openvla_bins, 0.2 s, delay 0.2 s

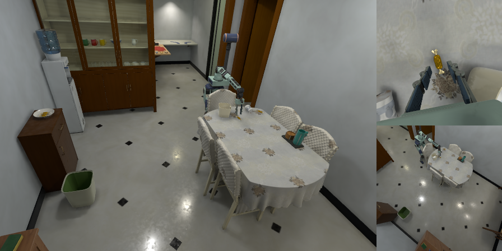R 626 -154 2466, 3 92 38, -92 17 -35, 50. Base. Camera 2031, 6 -83 -55

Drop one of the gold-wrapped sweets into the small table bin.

130 141 133 128 127 128 88 128 128 128
